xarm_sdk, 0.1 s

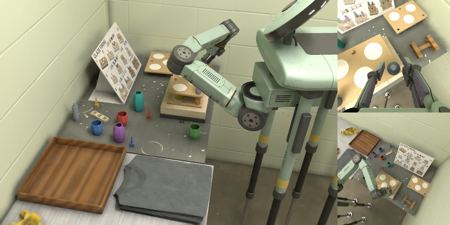R 342 -524 203, 36 -35 -87, -71 -71 -1, 45. Base. Camera 686 1216 1158, -8 -80 -59, -100 8 3
arm.set_servo_cartesian([341.8, -524.2, 202.9, -179.6, -30.0, -45.3])
arm.set_gripper_position(319)
base.move(0.0, 0.0, 0.0)

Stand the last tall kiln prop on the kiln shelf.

arm.set_servo_cartesian([342.7, -524.0, 227.0, -179.7, -29.9, -45.2])
